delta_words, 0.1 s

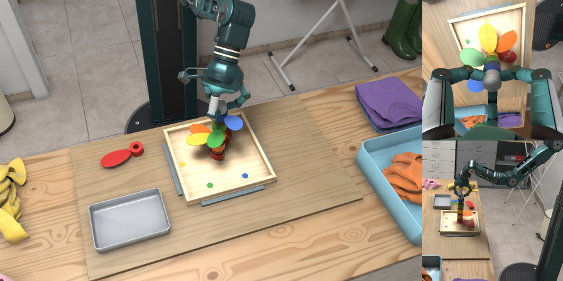R 42 735 682, 0 100 1, 37 -1 93, 28, tips 0 -23 136, 18 11 136, -19 11 136. Camera 966, 2 78 62, 100 -3 0

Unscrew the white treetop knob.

R up 1 ccw 26 tipright 1 close 15t500507496i491494494m510495495
